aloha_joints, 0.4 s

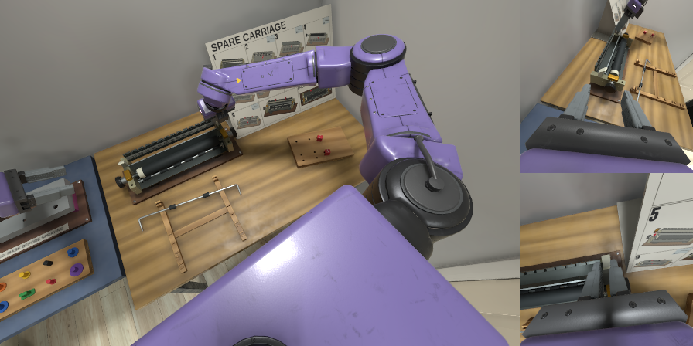R joints 86 48 78 99 42 77 44, 587 -217 918, 38 -5 -92, -12 -99 0, 16. L joints 109 33 20 66 52 -79 78, 596 218 969, 5 -87 -50, -100 -5 0, 56. Torso joints 803. Base. Head -36 63. Camera 102 -37 1498, 37 -27 -89, -59 -81 0
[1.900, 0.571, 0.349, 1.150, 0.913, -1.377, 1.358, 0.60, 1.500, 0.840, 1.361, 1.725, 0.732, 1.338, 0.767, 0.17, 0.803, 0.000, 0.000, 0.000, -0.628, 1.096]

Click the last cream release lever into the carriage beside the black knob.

[1.900, 0.571, 0.349, 1.149, 0.913, -1.377, 1.358, 0.60, 1.494, 0.840, 1.359, 1.725, 0.728, 1.332, 0.773, 0.00, 0.803, 0.000, 0.000, 0.000, -0.628, 1.096]
